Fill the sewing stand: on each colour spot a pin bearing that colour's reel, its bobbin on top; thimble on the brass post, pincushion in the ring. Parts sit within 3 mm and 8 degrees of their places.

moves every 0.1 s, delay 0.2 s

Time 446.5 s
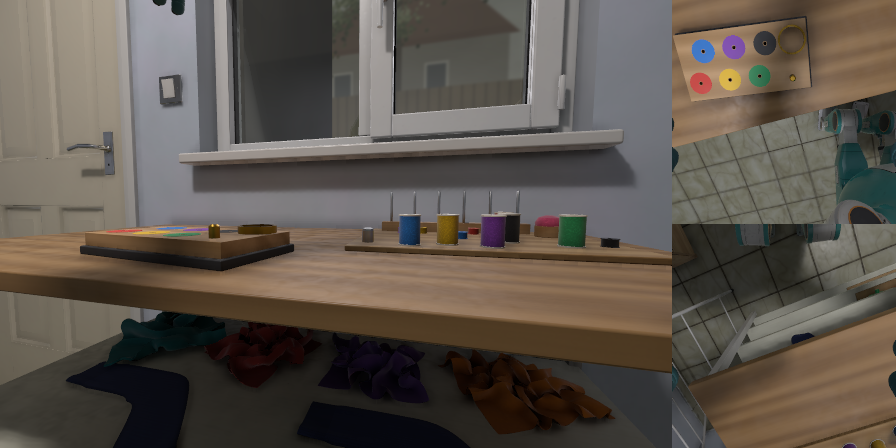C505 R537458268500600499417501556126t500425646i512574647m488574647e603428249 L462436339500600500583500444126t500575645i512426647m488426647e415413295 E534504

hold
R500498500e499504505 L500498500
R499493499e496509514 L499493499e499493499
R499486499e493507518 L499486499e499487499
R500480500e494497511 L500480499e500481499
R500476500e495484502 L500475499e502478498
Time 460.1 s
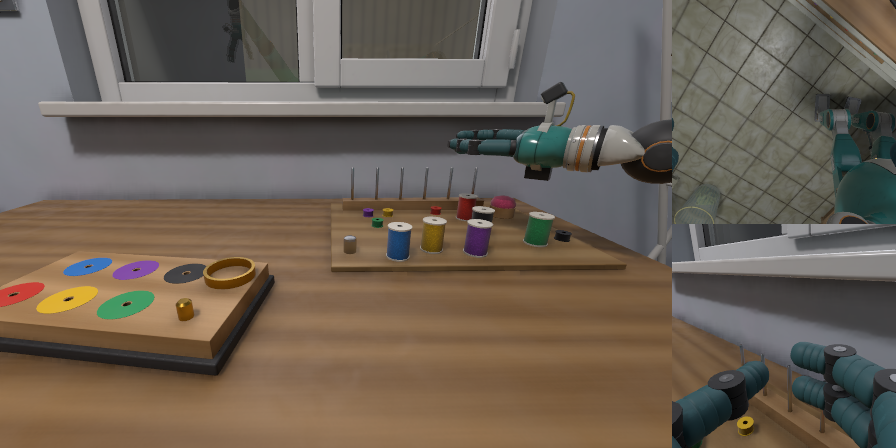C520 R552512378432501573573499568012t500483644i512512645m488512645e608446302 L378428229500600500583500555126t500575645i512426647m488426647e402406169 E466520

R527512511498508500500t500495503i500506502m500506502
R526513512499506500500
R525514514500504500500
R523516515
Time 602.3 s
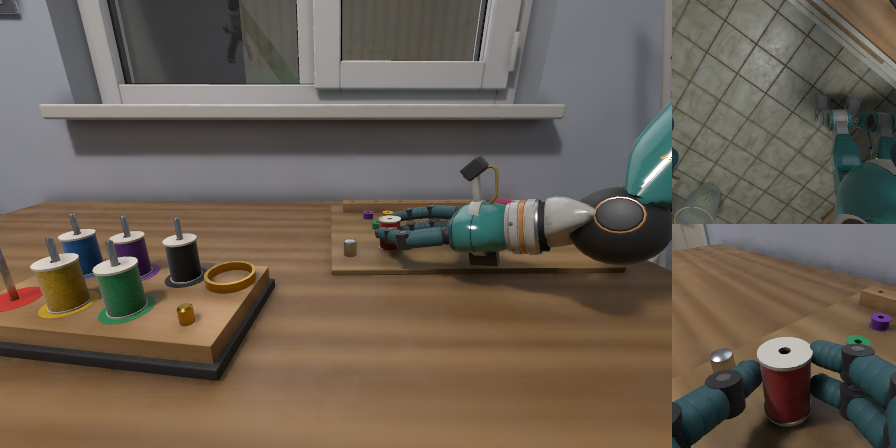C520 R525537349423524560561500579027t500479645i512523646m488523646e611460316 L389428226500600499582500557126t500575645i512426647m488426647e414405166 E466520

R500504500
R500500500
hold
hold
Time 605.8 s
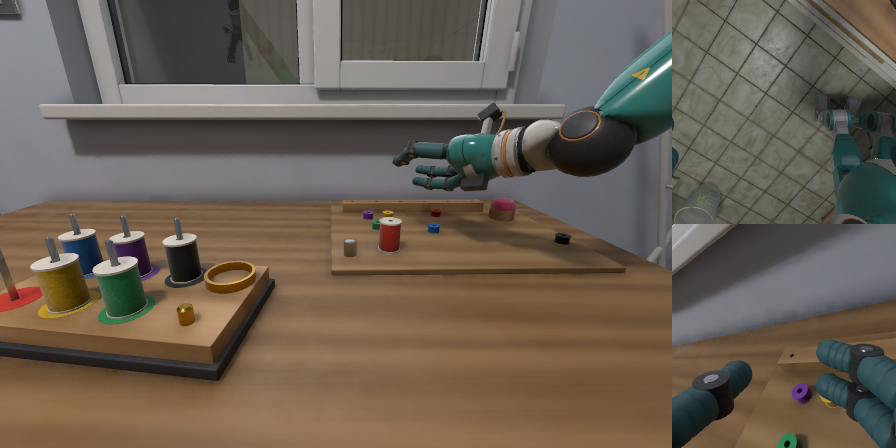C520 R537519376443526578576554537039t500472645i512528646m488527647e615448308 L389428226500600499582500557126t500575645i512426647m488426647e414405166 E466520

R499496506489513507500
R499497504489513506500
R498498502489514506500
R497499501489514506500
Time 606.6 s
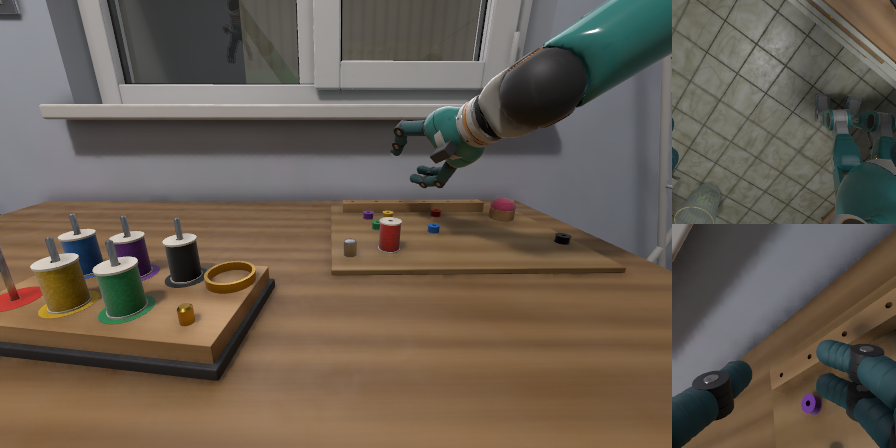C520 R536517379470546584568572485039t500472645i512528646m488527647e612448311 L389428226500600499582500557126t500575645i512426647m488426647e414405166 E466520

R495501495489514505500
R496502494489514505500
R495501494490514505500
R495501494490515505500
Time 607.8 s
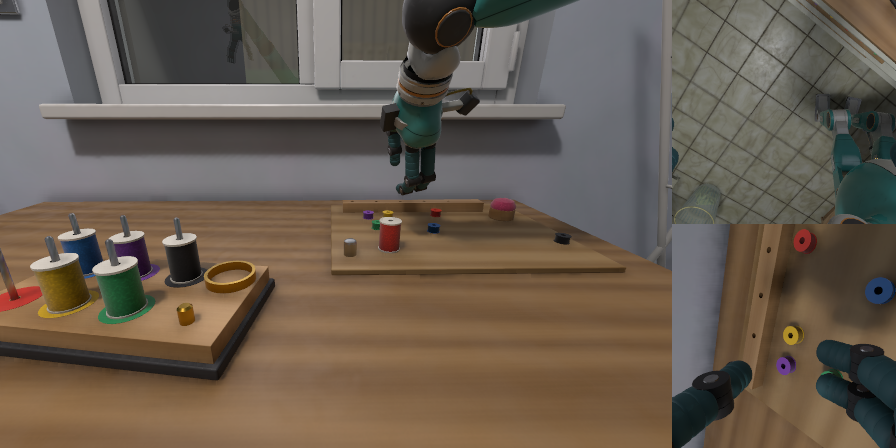C520 R530520368504580560522558422039t500472645i512528646m488528647e599451323 L389428226500600499582500557126t500575645i512426647m488426647e414405166 E466520

R495502489489514505500
R495501489489513505500
R495500490488513505500
R495500490488513505500
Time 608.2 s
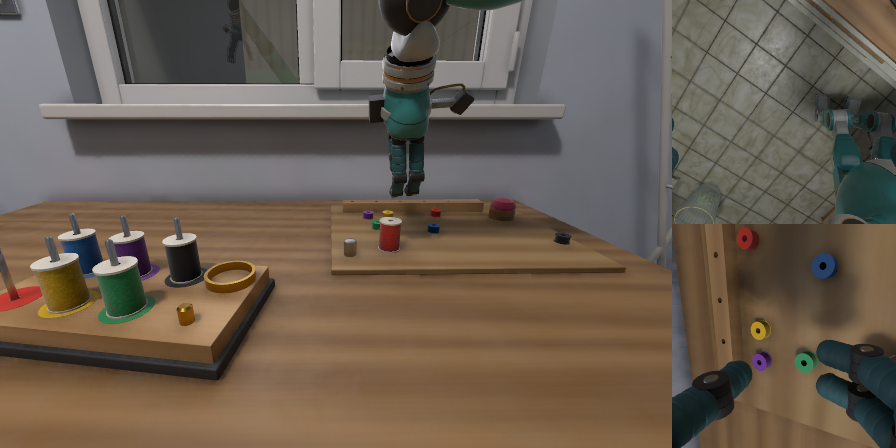C520 R528521363509589545500545411039t500472645i512528646m488528647e595451325 L389428226500600499582500557126t500575645i512426647m488426647e414405166 E466520

R496500489488512506500
R497499489487512506500
R497497488487512506500
R497496488487511506500
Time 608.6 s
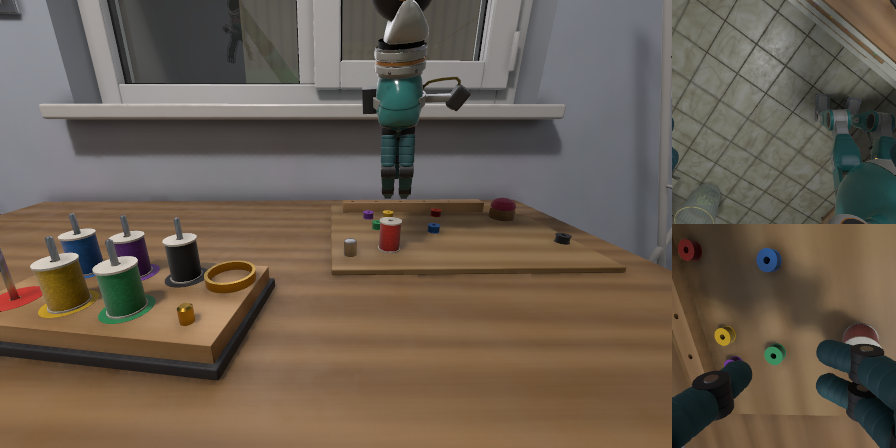C520 R526521358508596525480526406039t500472645i512528646m488528647e594451326 L389428226500600499582500557126t500575645i512426647m488426647e414405166 E466520

R497495488487510505500
R497495489488509505500
R498501491491506504500
R500509494494504503500
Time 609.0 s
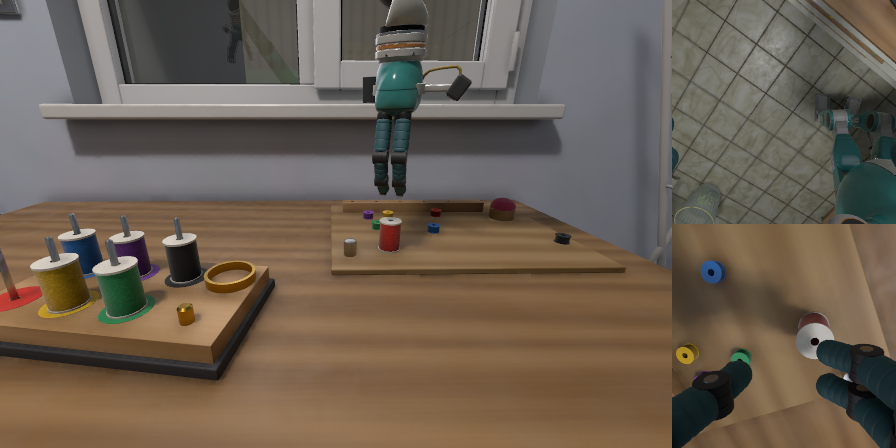C520 R525519352502600506464506407039t500472645i512528646m488528647e594451325 L389428226500600499582500557126t500575645i512426647m488426647e414405166 E466520

R500518497
R500521499499500500500e497502502
R500515500e497501502
hold
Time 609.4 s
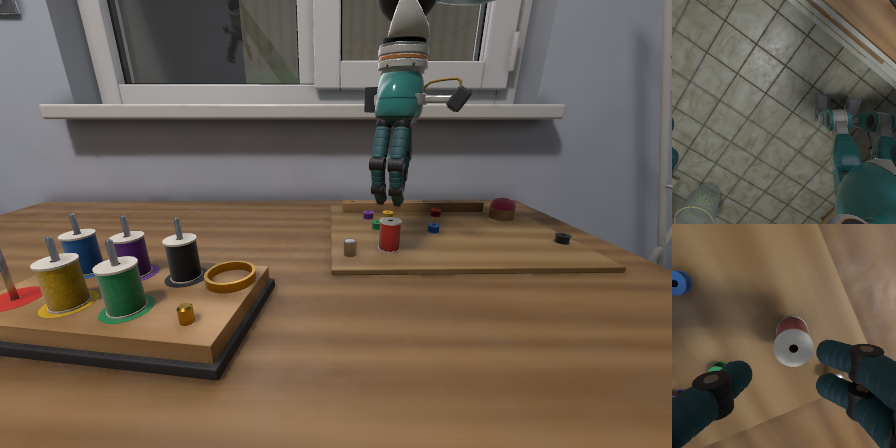C520 R525525350500600500461500408039t500472645i512528646m488528647e594452326 L389428226500600499582500557126t500575645i512426647m488426647e414405166 E466520

hold
hold
R498510498
R497519496
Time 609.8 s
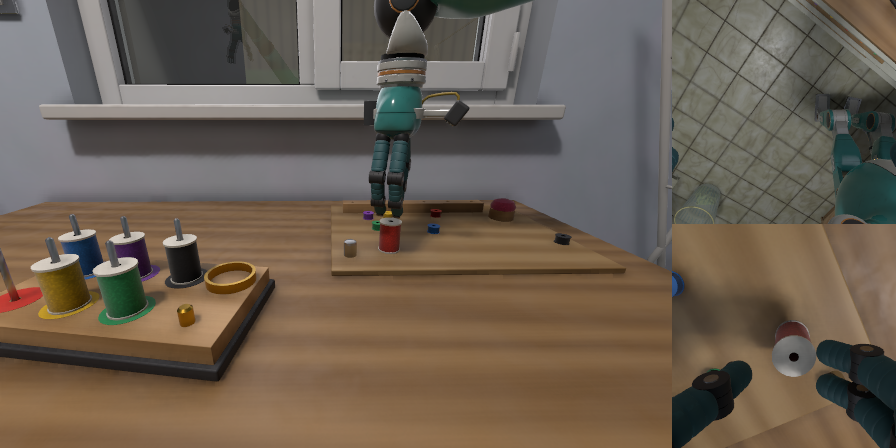C520 R525527350500600500461500408039t500472645i512528646m488528647e594452326 L389429226500600499582500557126t500575645i512426647m488426647e414405166 E466520

R498520496
R499516499
R500509499
hold
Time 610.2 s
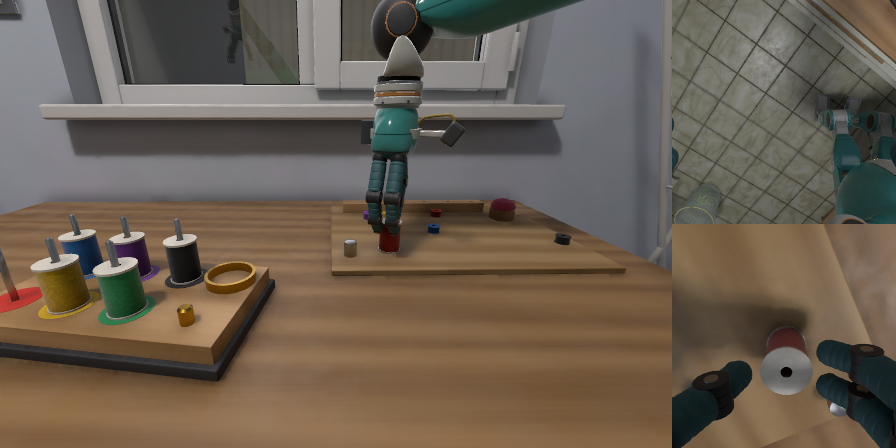C520 R524534349500600500461500408039t500472645i512528646m488528647e592455327 L389429226500600499582500557126t500575645i512426647m488426647e414405166 E466520

R500500500
hold
Rt500504500i500496500m500496500
Ri500495500m500495500
Rt500504500m500495500
Rt500504500i500495500m500495500
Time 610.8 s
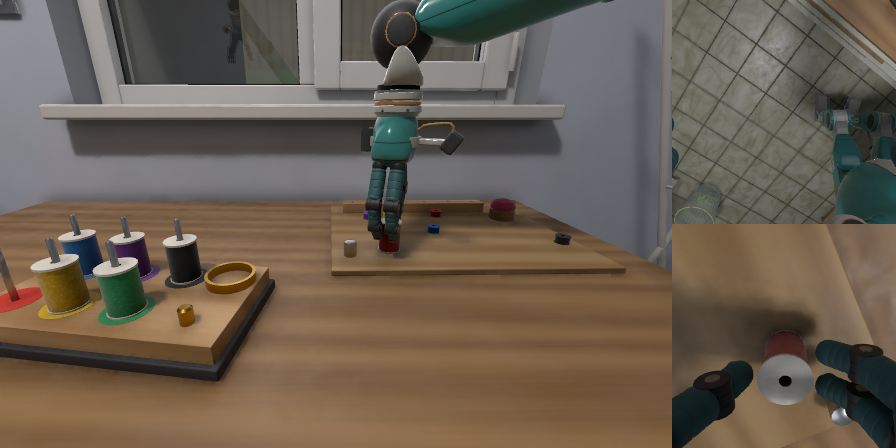C520 R524535349500600500461500408034t500474645i512525646m488525647e592456327 L389429226500600499582500557126t500575645i512426647m488426647e414405166 E466520

Rt500504500i500495500m500495500
Rt500504500m500495500
Rt500499500i500495500m500495500
Rt500502499i500498499m500498499
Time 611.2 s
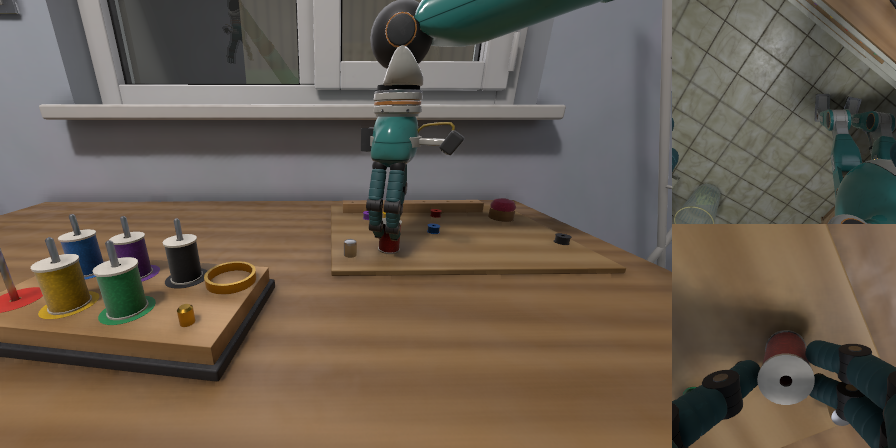C520 R524535349500600500461500408025t500478646i512520647m488520647e592456327 L389429226500600499582500557126t500575645i512426647m488426647e414405166 E466520

Rt500507497i500496498m500496498
Rt500513496i500494498m500494498
hold
R499497500t500510497i500493498m500493498
R497484499m500492497
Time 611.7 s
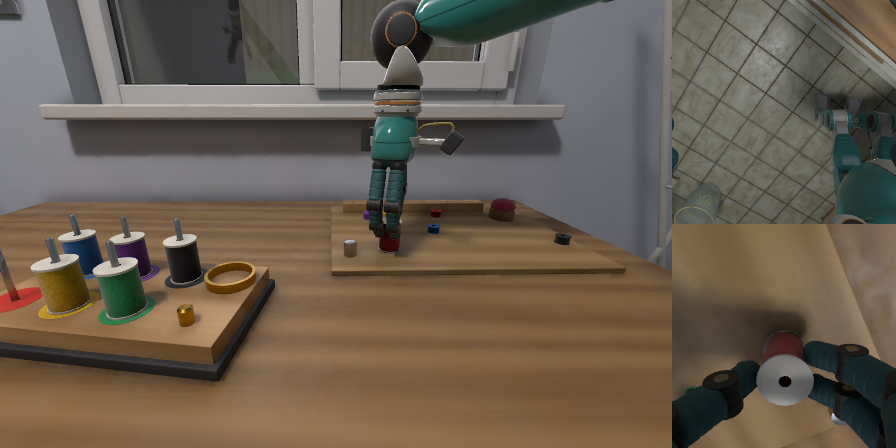C520 R524535349500600500461500408023t500479645i512520646m488519646e592456327 L389429226500600499582500557126t500575645i512426647m488426647e414405166 E466520

R493471498i500492497
R481464493
R468466488500501500500
R458473485500505500500e469496513
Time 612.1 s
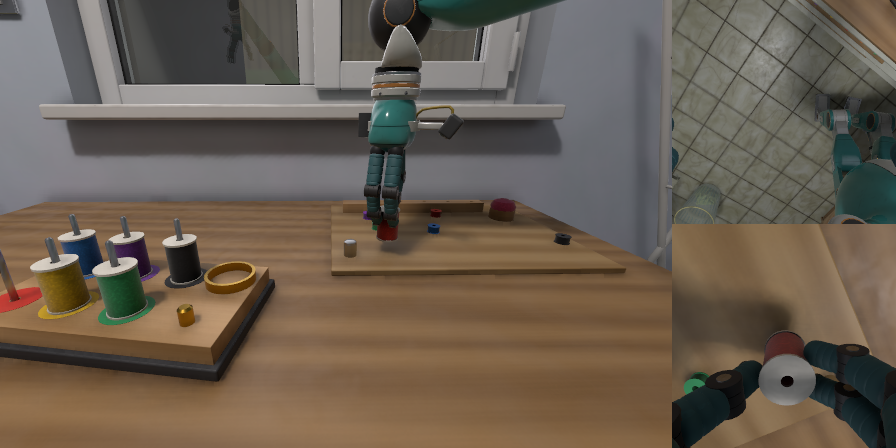C520 R521526348500600500461500408023t500480645i512520646m488519646e591453327 L389429226500600499582500557126t500575645i512426647m488426647e414405166 E466520

R454480484500509501500e464497514
R452485483500512501500e458499513
R451489482499513500500e455499511
R449489482500511500500
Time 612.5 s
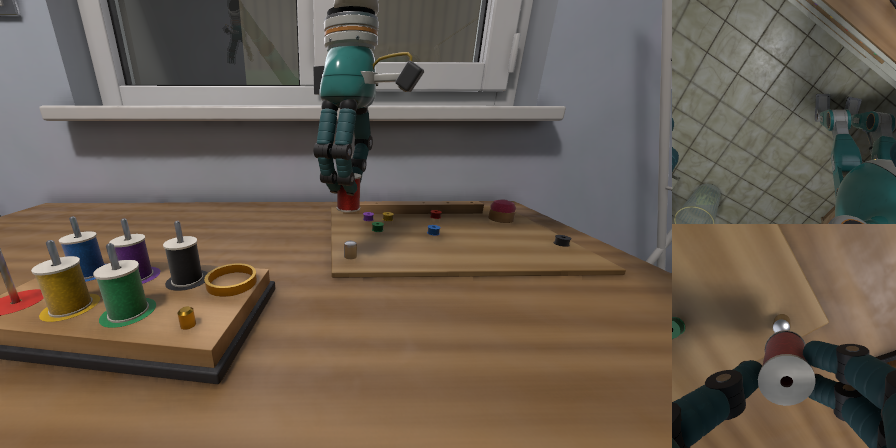C520 R503516341500600500453500412023t500479645i512520646m488519646e576453333 L389430226500600499582500557126t500575645i512426647m488426647e414406166 E466520

R449492482500509501500
R449495481500509501500
R448492482500509501500
R449492481500509500500e448497495
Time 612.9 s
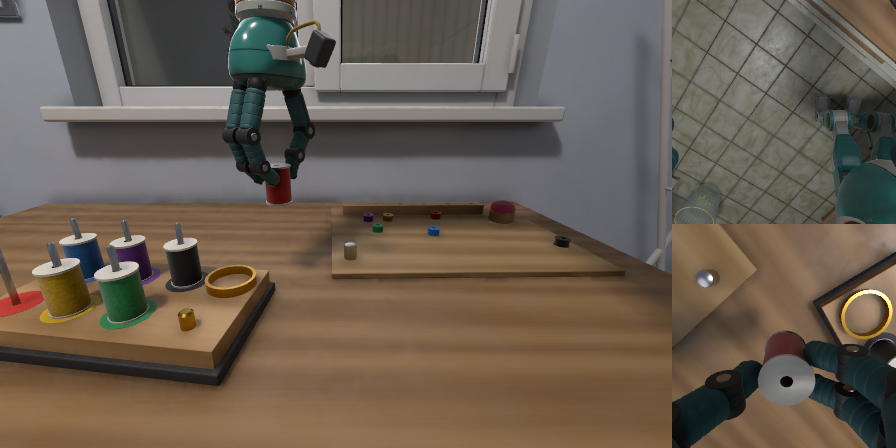C520 R482512333500600500439500421023t500479645i512520646m488519646e554453335 L389430226500600499582500557126t500575645i512426647m488426647e414406166 E466520

R449492481500509500500e449495491
R449493482500509501500e449495487
R449492482500510501500
R450494482500513501500
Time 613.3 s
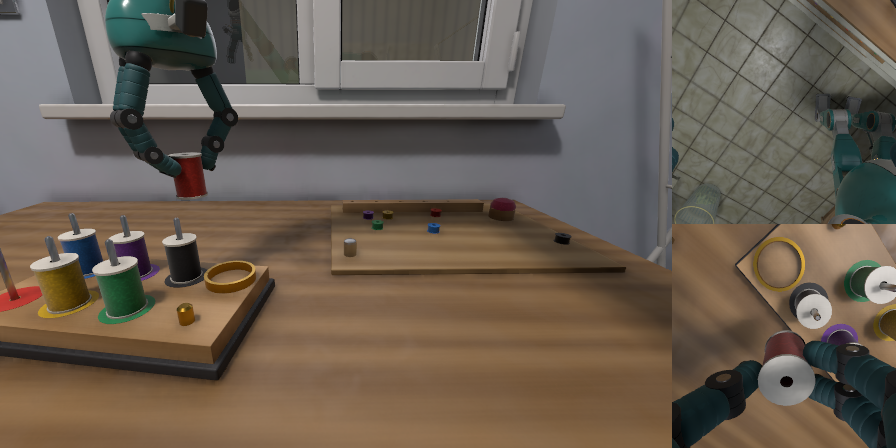C520 R459508324500600500429500430023t500479645i512520646m488519646e531451331 L389428226500600499582500557126t500575645i512426647m488426647e414405166 E466520

R451496482500514500500
R452497482500510500500
R454500483501506501500
R464504487
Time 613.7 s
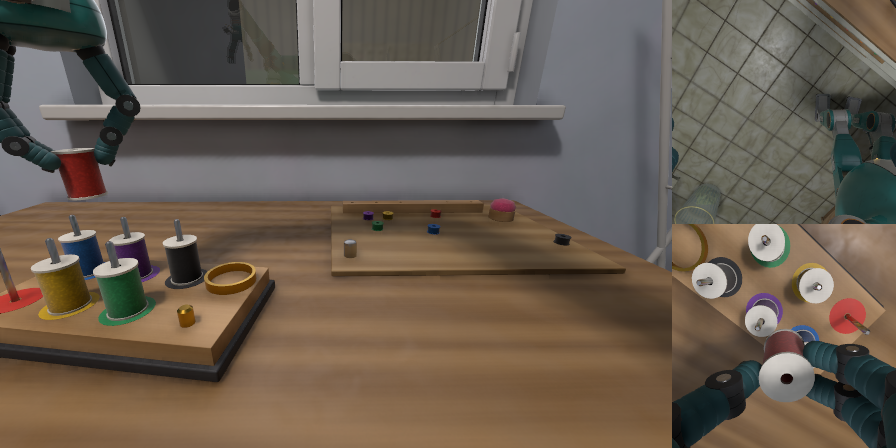C520 R438506316501600499417500444023t500479645i512520646m488519646e510451320 L389429226500600499582500557126t500575645i512426647m488426647e414405166 E466520

R476508491
R488506496
R496502499
hold
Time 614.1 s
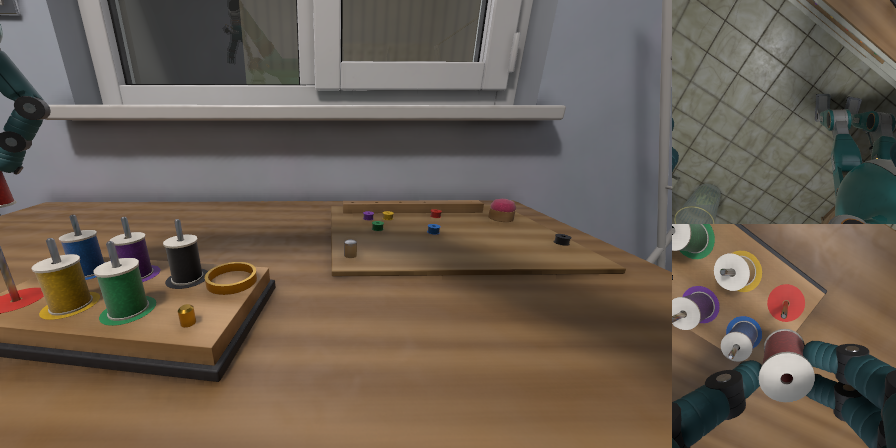C520 R424508311500600500415500447023t500479645i512520646m488519646e499454312 L389429226500600499582500557126t500575645i512426647m488426647e415405166 E466520

R500500500
R501501499
R506503495e507497506
R512506490
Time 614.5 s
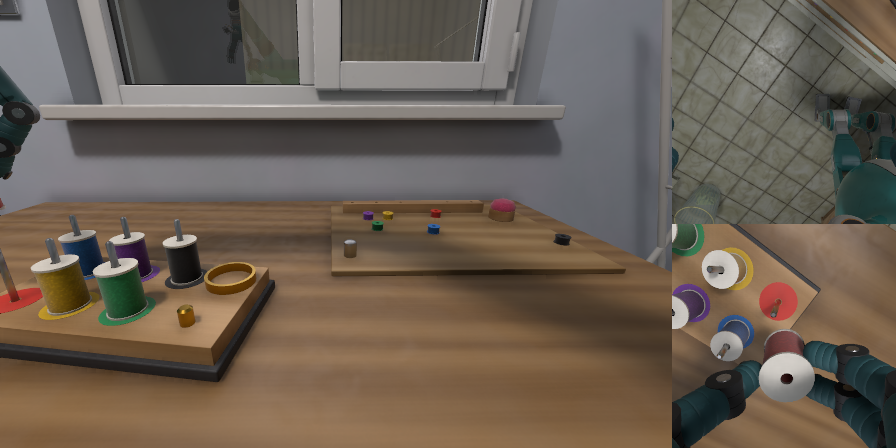C520 R424508311499600500415500447023t500479645i512520646m488519646e499454312 L389429226500600499582500557126t500575645i512426647m488426647e414405166 E466520

R512508491
R508508494
R503508497
R501507499499500499500
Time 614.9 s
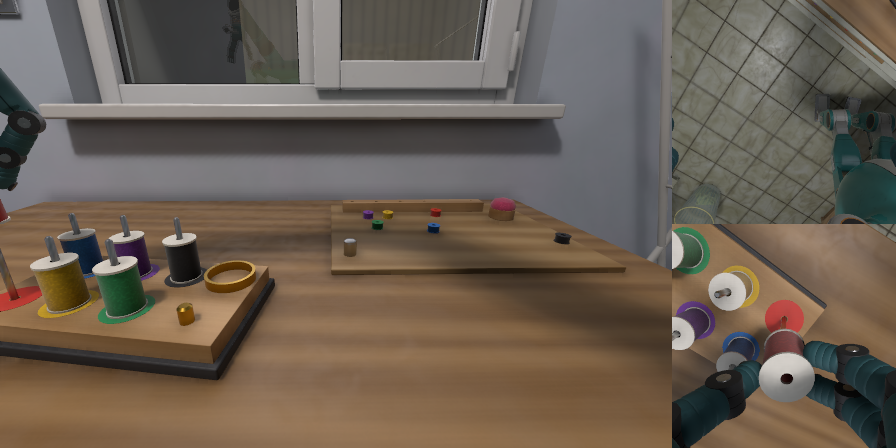C520 R428510307499600500415500447023t500479645i512520646m488519646e503453316 L389428226500600500582500557126t500575645i512426647m488426647e414405166 E466520

R500504500
R500501500
hold
hold
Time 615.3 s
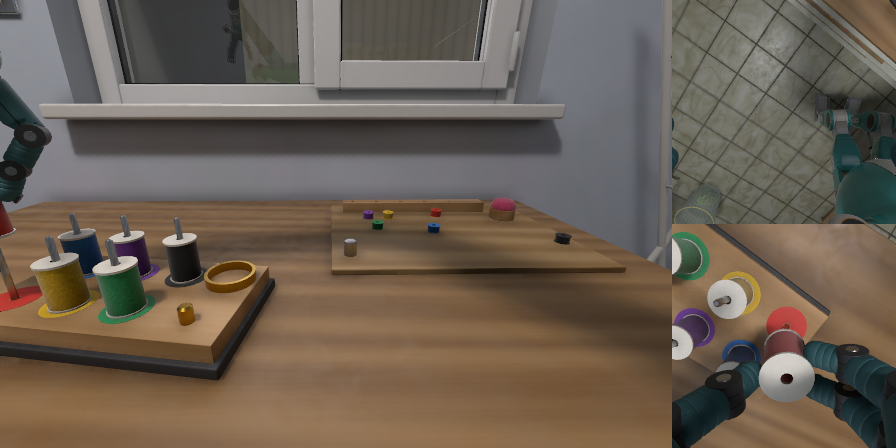C520 R428512307500600500415500447023t500479645i512520646m488519646e503454316 L389428226500600499582500557126t500575645i512426647m488426647e414405166 E466520

R499511500
R499523500500500501500
R499529501
R499528501499500501500
R499524500
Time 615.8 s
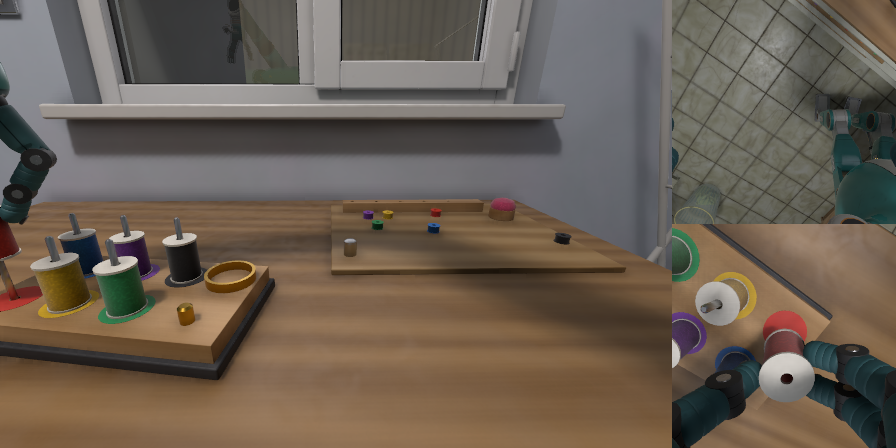C520 R428520307500600500415499447023t500479645i512520646m488519646e503459316 L389428226500600499582500557126t500575645i512426647m488426647e414405166 E466520

R500517500t500507498i500494498m500494498e500506500
R500510500t500502500i500498500m500498500
Rt500499500i500501500m500501500
R500501500t500498500i500502500m500502500
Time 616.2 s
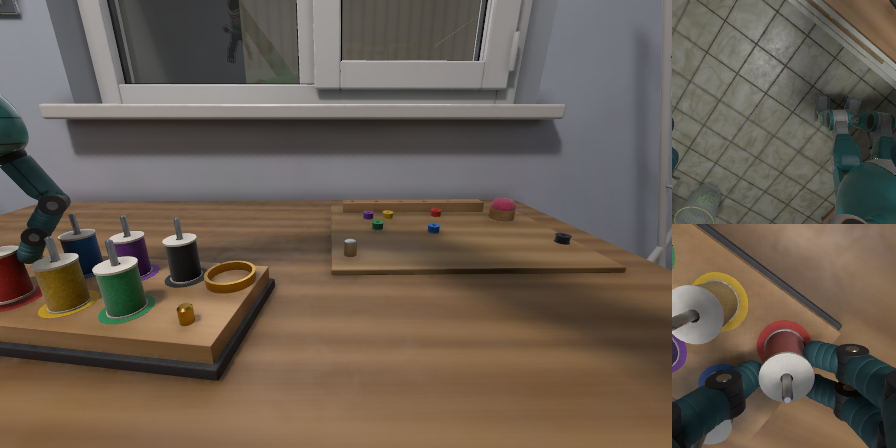C520 R428528307499600499415498447024t500479645i512520646m488519646e503463316 L389428226500600500582500557126t500575645i512426647m488426647e414405166 E466520

Rt500497500i500504500m500504500
Rt500496500i500504500m500504500
R500500500t500496500i500505500m500505500
Rm500504500
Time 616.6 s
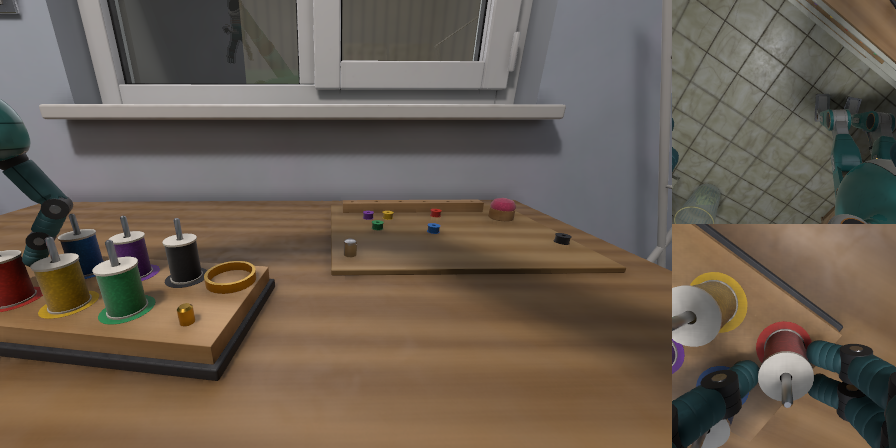C520 R428528307499600499415498447031t500475645i512523646m488523646e503463316 L389429226500600499582500557126t500575645i512426647m488426647e414405166 E466520

R500498500t500498500
R502486501
R504471503
R512462509
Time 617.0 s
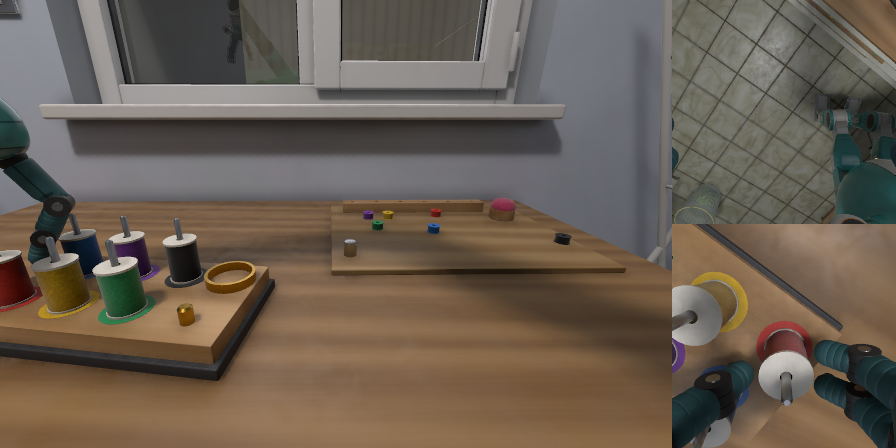C520 R428526307499600499415498447037t500472645i512526646m488526646e503462317 L389429226500600499582500557126t500575645i512426647m488426647e414405166 E466520

R522461515t500503500i500497500m500497500
R533471521500503500500t500505500i500496500m500495500e532481520
R540484525500506500500i500496500e539486522
R543496528500508500500t500504500i500496500m500496500
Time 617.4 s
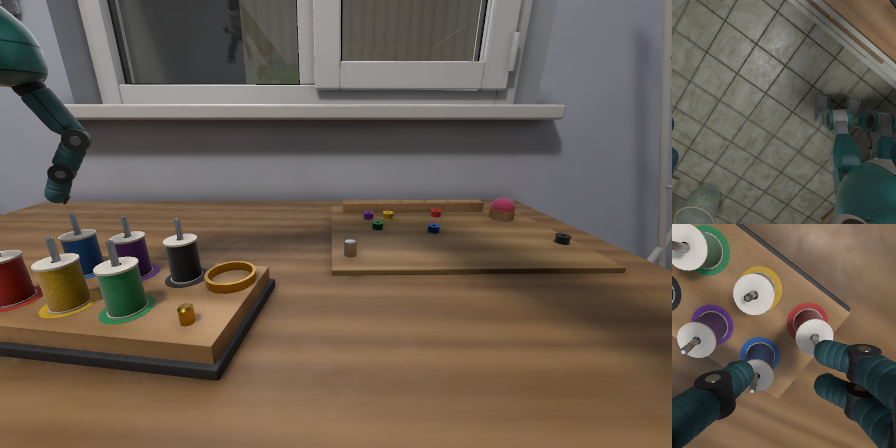C520 R437511313498600499414498448033t500475645i512525646m488524646e513453323 L389429226500600500582500557126t500575645i512426647m488426647e414405166 E466520

R545505529500510499500i500498500
R544511528500510499500
R544513528500508499500t500503500i500498500m500498500
R543514528500507499500t500500501i500499500m500499500e542502510
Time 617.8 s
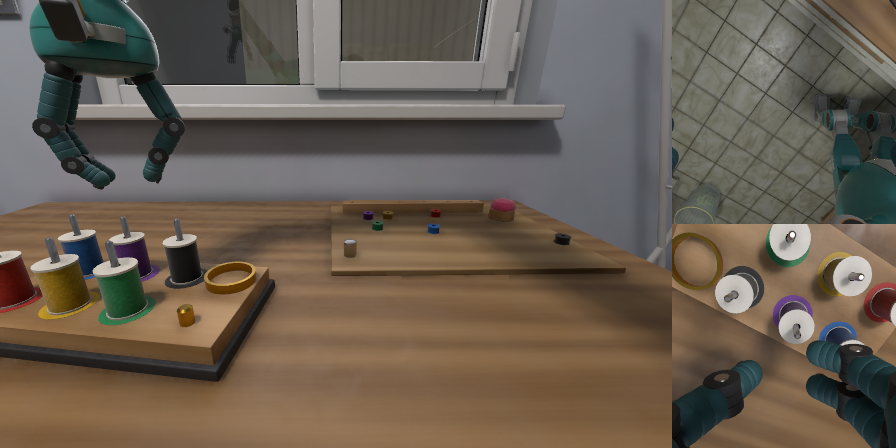C520 R456512326498600500408498460026t500478645i512522646m488521646e532453332 L389429226500600500582500557126t500575645i512426647m488426647e414405166 E466520

R543514528500507499500t500499500e541500507
R543514527500507499500t500499500m500501500
R543514527500506499500
R543514528500506499500
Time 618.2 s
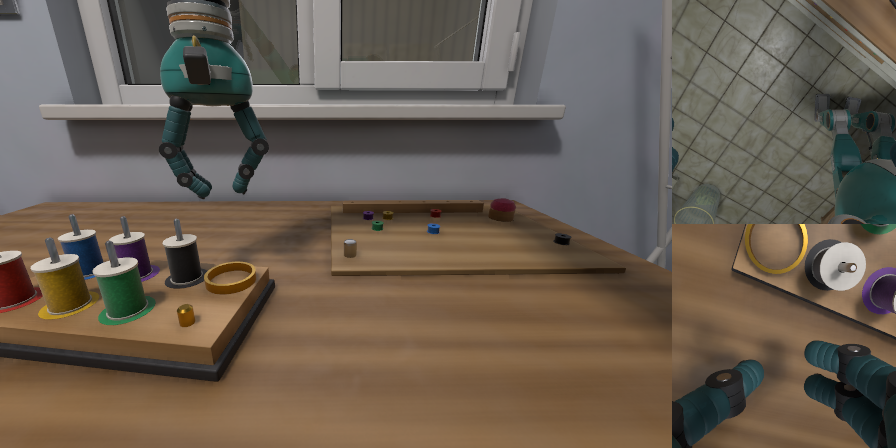C520 R474518338499600500404499471025t500478646i512521646m488520646e550455335 L389429226500600500582500557126t500575645i512426647m488426647e414405166 E466520

R544514528500507500500
R543515527500507500500
R544515528500507499500e533499495
R543514528500507499500
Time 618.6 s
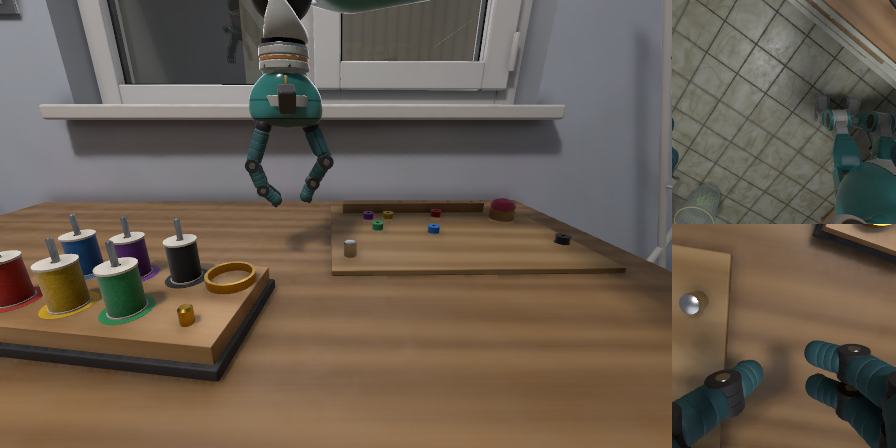C520 R493525351499600500402499480025t500478646i512521646m488521646e566457335 L389429226500600500582500557126t500575645i512426647m488426647e414405166 E466520

R543514528500506500500
R543515527500506500500
R541513526501506499500
R533510521501505499500
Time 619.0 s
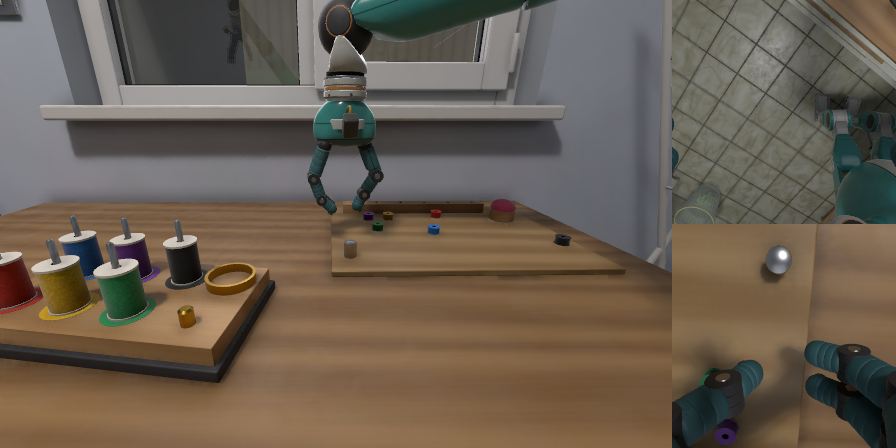C520 R512531363499600499400499490025t500478646i512521646m488521646e579458333 L389429226500600499582500557126t500575645i512426647m488426647e414405166 E466520

R525508516500504499500
R514505509500503500500
hold
hold
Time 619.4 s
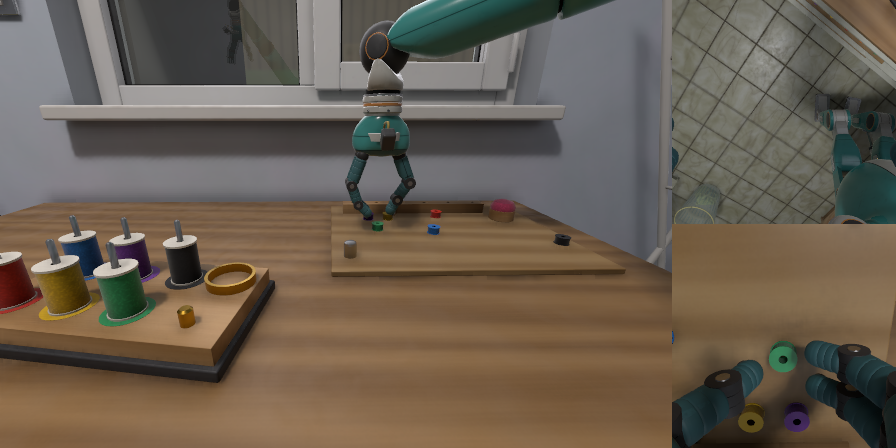C520 R522535370500600500400500496025t500478646i512521646m488521646e584459331 L389429226500600499582500557126t500575645i512426647m488426647e414405166 E466520

hold
R500508500
R499516500
R499517500
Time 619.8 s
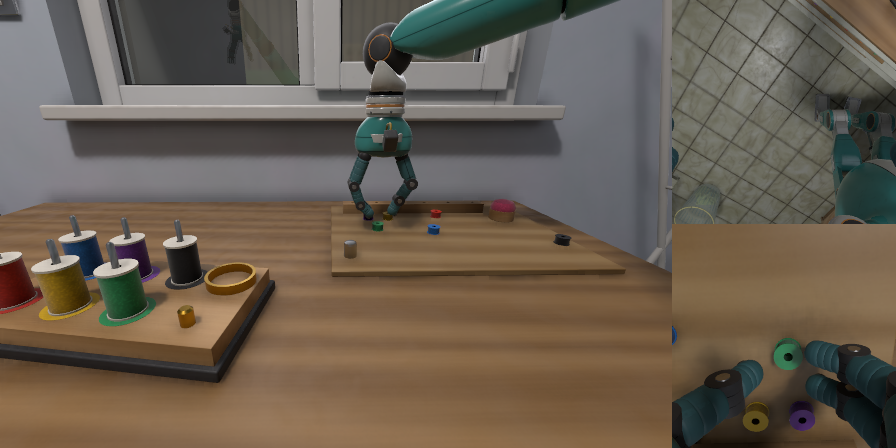C520 R522536370500600500400500496025t500478646i512521646m488521646e584459331 L389429226500600500582500557126t500575645i512426647m488426647e414405166 E466520

R499512500
R500506500
R500502500
hold
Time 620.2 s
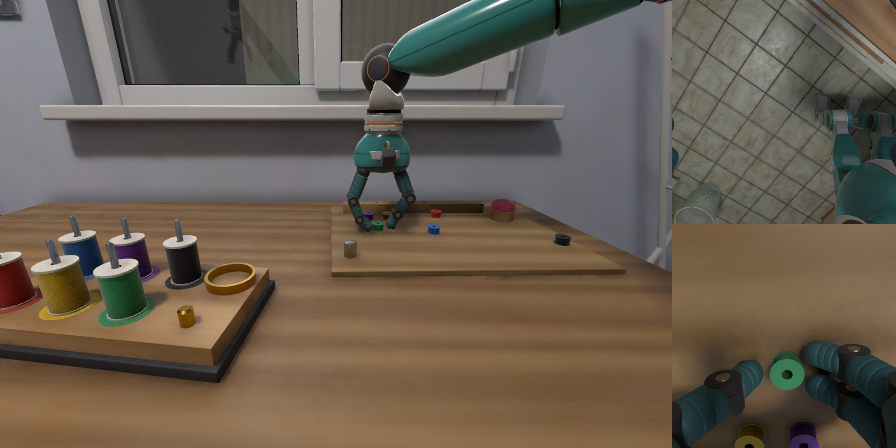C520 R522541370500600500400500497025t500478646i512520646m488521646e583462332 L389429226500600499582500557126t500575645i512426647m488426647e414405166 E466520

hold
R500501500t500505500i500496500m500496500
R500500500
Rt500505500m500496500
Rt500505500i500496500m500496500
Rt500505500i500496500m500496500
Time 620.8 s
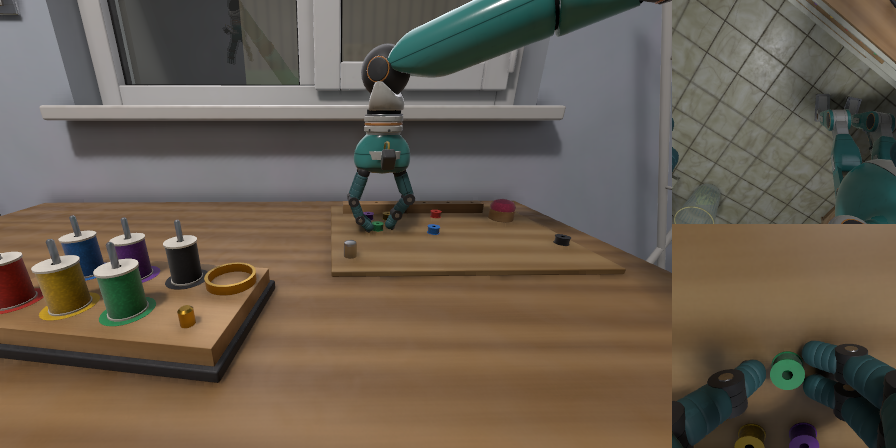C520 R522541370500600500400500497019t500482646i512518646m488518646e583462332 L389429226500600499582500557126t500575645i512426647m488426647e414405166 E466520

Rt500505500i500496500m500496500
Rt500500499i500496500m500501500
Rt500504498i500499499m500498499
Rt500508497i500497498m500495498
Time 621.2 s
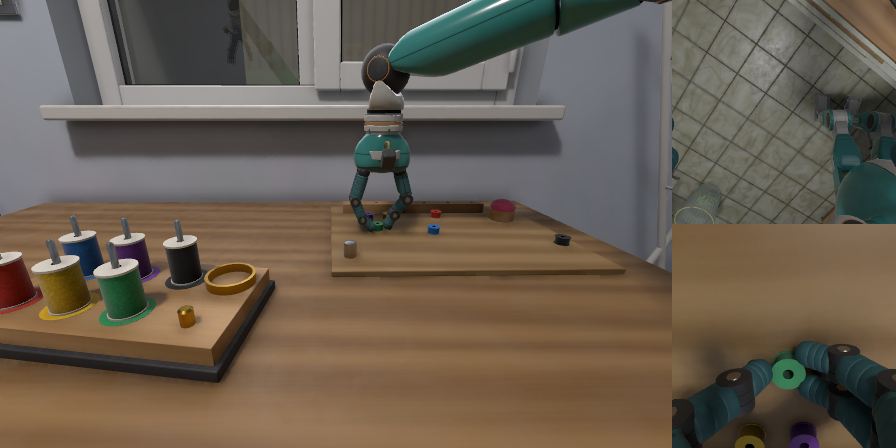C520 R522541370500600500400500497013t500485646i512515647m488516647e583461332 L389429226500600499582500557126t500575645i512426647m488426647e414405166 E466520

Rt500510497i500496498m500493498
Rt500507497m500494498
Rt500506498
Rm500493498
